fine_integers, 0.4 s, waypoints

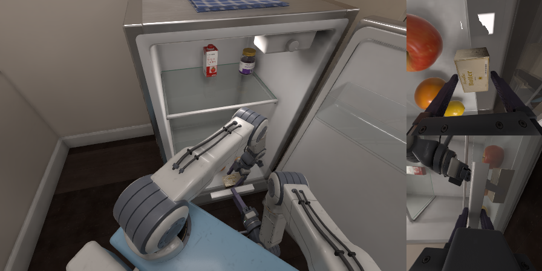R 599 115 187, 57 82 -11, -7 -9 -99, 26. L 693 157 118, -24 23 -94, -70 -72 0, 75. Camera 227 42 961, 57 36 -74, 53 -85 0
59918,11455,18726,-16233,5130,-4539,2608,69344,15714,11753,-27581,11157,4824,7476

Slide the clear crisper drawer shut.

61026,12484,18631,-16383,5152,-4557,1196,68723,15827,28661,-27499,11431,4922,7476
